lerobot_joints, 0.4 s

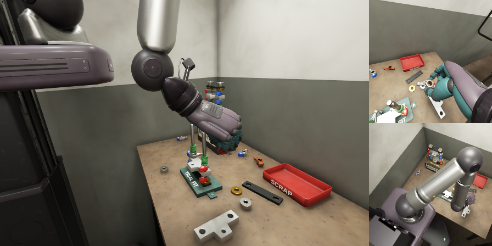R joints 35 60 -13 129 -32 -56 45, 380 -199 193, 30 30 -91, 71 -71 0, 7, tips 15 32 124, 16 63 125, 7 45 63, -10 42 56, -22 41 51. Torso joints 902. Base. Camera 165 -512 372, 33 89 -30, 93 -36 -6
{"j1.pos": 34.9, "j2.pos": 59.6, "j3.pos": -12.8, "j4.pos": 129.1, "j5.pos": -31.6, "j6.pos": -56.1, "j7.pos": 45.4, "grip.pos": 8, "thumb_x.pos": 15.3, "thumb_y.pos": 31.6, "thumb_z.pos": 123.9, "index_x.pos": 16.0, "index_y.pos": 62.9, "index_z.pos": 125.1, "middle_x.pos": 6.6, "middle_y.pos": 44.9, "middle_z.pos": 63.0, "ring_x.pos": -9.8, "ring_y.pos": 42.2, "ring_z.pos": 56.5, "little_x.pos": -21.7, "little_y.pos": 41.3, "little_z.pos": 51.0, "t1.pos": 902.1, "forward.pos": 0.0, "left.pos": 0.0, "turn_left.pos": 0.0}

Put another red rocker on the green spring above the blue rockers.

{"j1.pos": 19.6, "j2.pos": 49.0, "j3.pos": -8.2, "j4.pos": 135.9, "j5.pos": 8.5, "j6.pos": -46.9, "j7.pos": 47.7, "grip.pos": 0, "thumb_x.pos": 17.2, "thumb_y.pos": 47.9, "thumb_z.pos": 118.4, "index_x.pos": 18.3, "index_y.pos": 46.4, "index_z.pos": 119.3, "middle_x.pos": 6.6, "middle_y.pos": 44.9, "middle_z.pos": 62.9, "ring_x.pos": -10.7, "ring_y.pos": 42.9, "ring_z.pos": 55.7, "little_x.pos": -21.0, "little_y.pos": 40.5, "little_z.pos": 51.7, "t1.pos": 902.1, "forward.pos": -0.1, "left.pos": 0.0, "turn_left.pos": 0.0}
